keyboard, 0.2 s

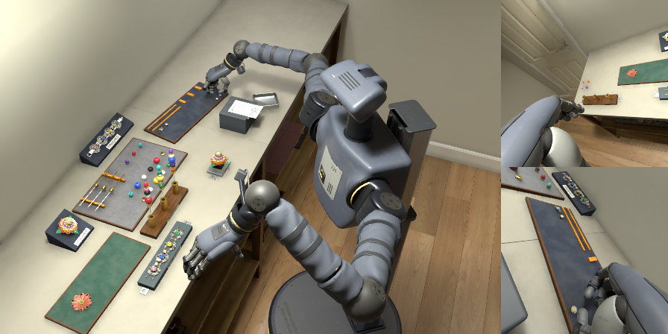R -128 1382 1865, -3 100 -1, -99 -4 -14, 7, tips 18 31 107, 18 62 108, 7 44 74, -10 40 66, -22 39 60. L -73 1046 782, 0 100 0, 96 0 28, 96, tips 15 12 123, 21 -106 124, 4 -106 125, -13 -107 122, -28 -104 102. Base. Camera 1420, 1 69 72, 100 -1 0

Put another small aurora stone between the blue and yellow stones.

R> d1 f6 x1
